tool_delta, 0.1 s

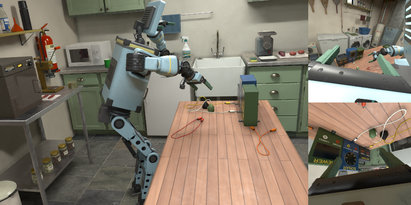R 260 477 1624, 61 73 31, -62 19 76, 110. L 91 117 2083, 66 7 -75, -75 9 -65, 110. Base. Camera 682, -3 32 95, 100 8 0

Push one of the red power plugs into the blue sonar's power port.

R528509495495511511500 L501500500 B500500500
